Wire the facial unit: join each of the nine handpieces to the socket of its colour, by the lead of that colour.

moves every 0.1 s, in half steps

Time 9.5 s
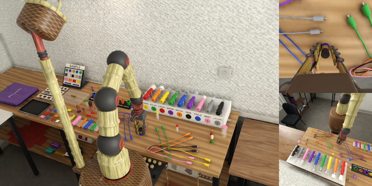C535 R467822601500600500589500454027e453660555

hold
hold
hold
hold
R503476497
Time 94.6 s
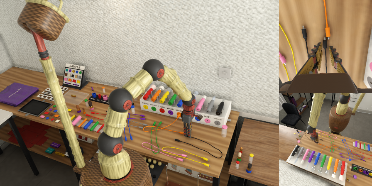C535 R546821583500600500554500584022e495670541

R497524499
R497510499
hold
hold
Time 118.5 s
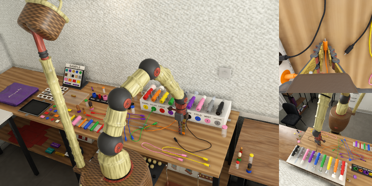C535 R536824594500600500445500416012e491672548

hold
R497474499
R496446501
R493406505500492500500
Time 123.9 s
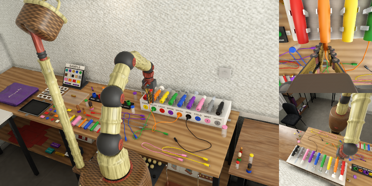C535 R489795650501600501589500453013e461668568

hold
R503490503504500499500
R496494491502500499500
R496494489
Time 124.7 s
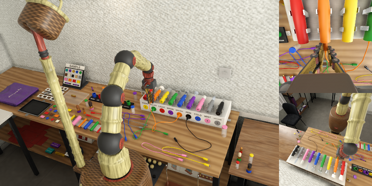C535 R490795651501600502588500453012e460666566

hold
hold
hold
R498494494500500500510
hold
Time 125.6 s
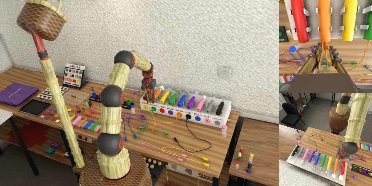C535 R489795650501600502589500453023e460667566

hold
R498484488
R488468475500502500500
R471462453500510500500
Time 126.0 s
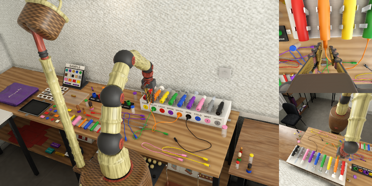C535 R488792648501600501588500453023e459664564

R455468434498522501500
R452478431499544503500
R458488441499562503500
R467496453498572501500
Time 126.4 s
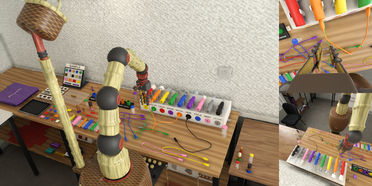C535 R479788635501600501571501430023e454655555

R471496458498576501500
R472496459498576501500
R474496459499576503500
R474500459499574503500
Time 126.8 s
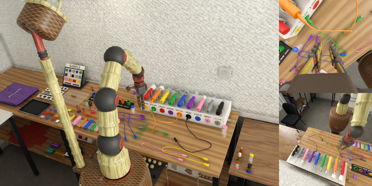C535 R473788627500600500524500403022e451651549

R473504457498574501500
R471512458498574501500
R472516459500570500500
R476520464500556500500
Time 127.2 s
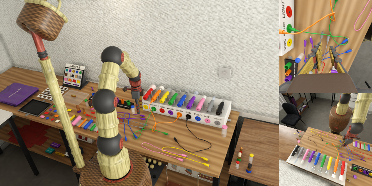C535 R466791619500600500472500404023e448649545

R483522472498540501500
R492516484498522501500
R497506493
R500496496500502500500
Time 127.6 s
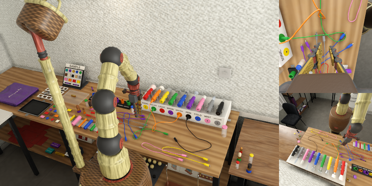C535 R464795616500600499454499411022e447650545

hold
R501496497
hold
R500512500500498500500
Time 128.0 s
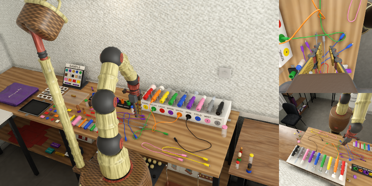C535 R464794616500600499453499412023e447650545

R501528502502496499500
R501554504502494499500
R502572506502492499500
R501582504
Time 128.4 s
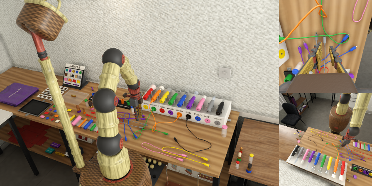C535 R464805617500600500457500410022e449656552

R501576504502496499500
R502564499
R502552499
R500538496
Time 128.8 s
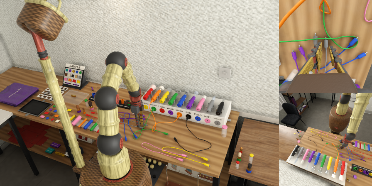C535 R464820618500600500459500409023e450665560

R500528496
R502512499
R501504497
hold
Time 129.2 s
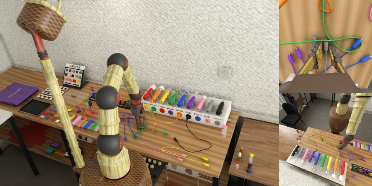C535 R464824618500600500459500409023e451667562

R499496498501500502478
R499496498
R501496497500500500500
hold
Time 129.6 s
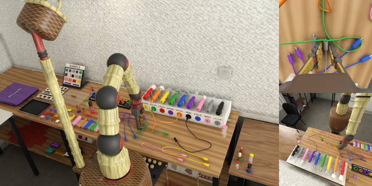C535 R464824618500600500458500409023e451667562

hold
hold
hold
hold
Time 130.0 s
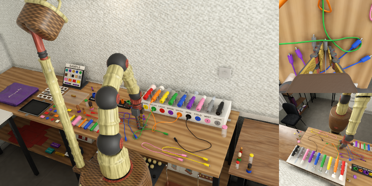C535 R464824618500600500459500409013e451667562

hold
hold
hold
hold
R488480502
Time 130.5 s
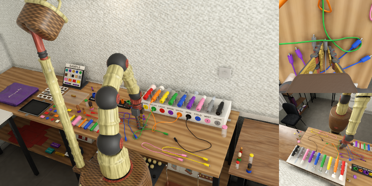C535 R464824618500600500459500409012e451667562

R477458507
R475422503500496500500
R484392491500492500500
R489372476500486500500
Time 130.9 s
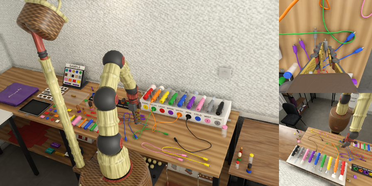C535 R460810618501600501461501408012e447658555

R490366468498482501500
R482368464498478501500
R473370463498478501500
R466372462496476501500
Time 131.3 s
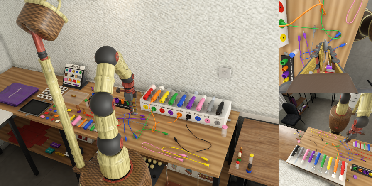C535 R456783611501600501475502403012e442643535

R464372462496474501500
R462372461498472501500
R461374459499470503500
R459374460497468503500
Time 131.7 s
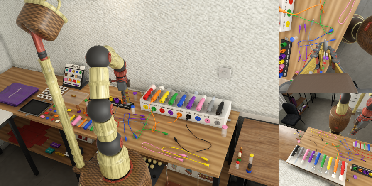C535 R448757604501600501494501400012e437633514

R458374463496468501500
R456374463498468501500
R457374461498468501500
R460372457498466501500
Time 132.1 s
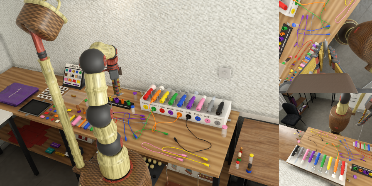C535 R438732596501600501517501401012e435628497

R470374456496466501500
R501384452497466503500
R537404452499466503500
R582456458498466501500
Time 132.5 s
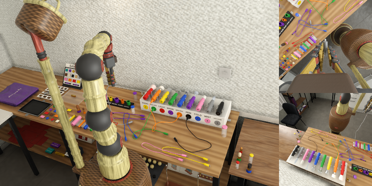C535 R438709587499600501541501409012e434627483

R612508468498468501500
R625546480498468501500
R625558486499468498500
R622562488499468496500
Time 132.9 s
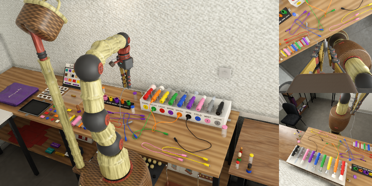C535 R462715582498600500560501420012e433627485

R620562484500470496500
R622564483501470497500
R622564483501472497500
R623564485501474497500
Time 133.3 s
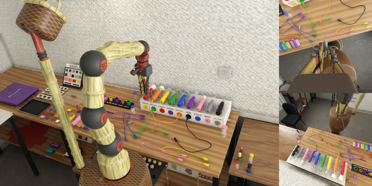C535 R486728580498600500576501435012e437628494

R624564487499476498500
R624562487499476498500
R623564485501478497500
R621564486500482496500
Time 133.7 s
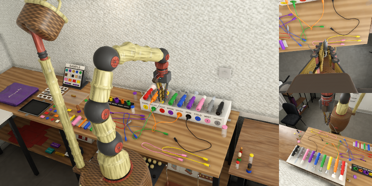C535 R511742578498600499586502448012e449631506

R620564484500486496500
R621564486
R620566489
R617570492
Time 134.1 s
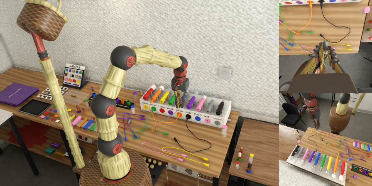C535 R536755575498600499589501454012e466637516

R614576495
R609582499
R604586503
R597592508
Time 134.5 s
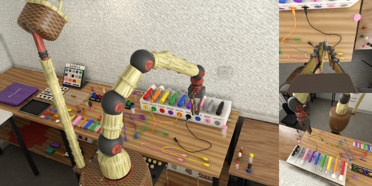C535 R559772576498600499589501454012e486649525

R591598514
R583602522
R576604526
R573604528
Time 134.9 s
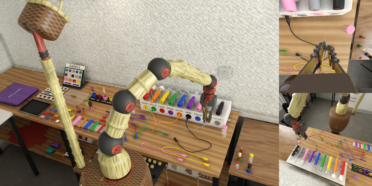C535 R577793580498600499589501454012e503667534

R566600528
R556586528
R544568526
R530548523
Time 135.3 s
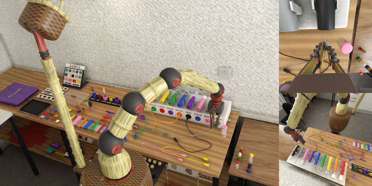C535 R590811586499600499589500454012e515685540

R517530521
R507514512
hold
R497498499
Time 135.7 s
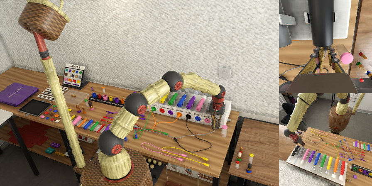C535 R593816589500600499589500454012e517690542

hold
hold
hold
R496496500
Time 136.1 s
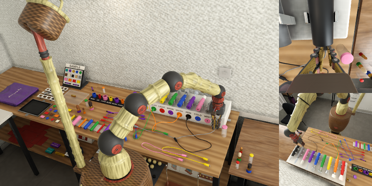C535 R593816589500600499589500454012e517690542

hold
hold
R496496500
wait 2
R498496501
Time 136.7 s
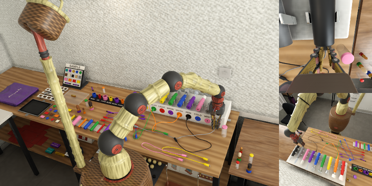C535 R592816589500600499589500454012e517690542

R500494504
R501494508
R502494510
R502496510
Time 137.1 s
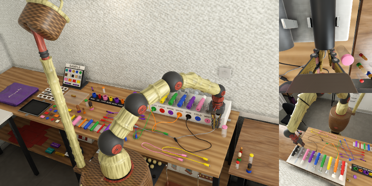C535 R593815591500600499589500454012e517691543

R504496509
R503496507
R503494507502498499500
R502492510
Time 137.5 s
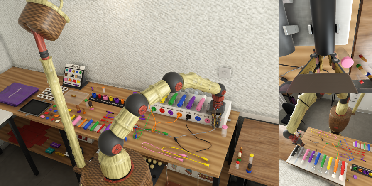C535 R594816592499600499589500454012e518693544

R505492513504500499500
R506492517
R506492517
R507492519505500496500
